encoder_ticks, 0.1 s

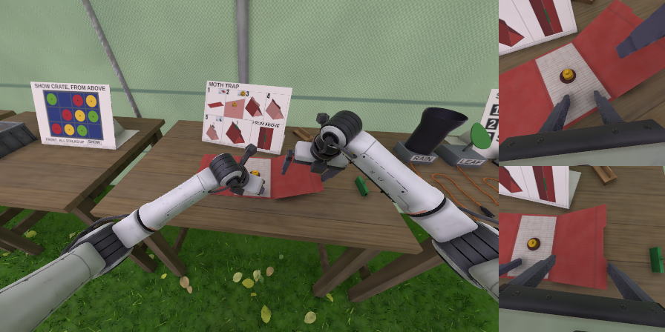R joints 58 25 -50 96 -137 98 54, 586 -139 87, 42 3 -91, -8 -99 -7, 128. L joints 44 19 -52 99 -152 81 33, 570 35 19, 54 -22 -82, -38 -92 0, 60. Torso joints 366. Base. Head 6 41. Camera 153 8 493, 75 8 -66, 10 -99 0
2714,2335,1483,3139,485,3162,2658,128,2553,2260,1454,3179,318,2974,2424,60,366,0,0,2048,2113,2520

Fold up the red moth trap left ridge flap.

2740,2319,1507,3139,515,3181,2670,128,2552,2259,1453,3174,320,2971,2422,60,366,0,0,2048,2113,2520
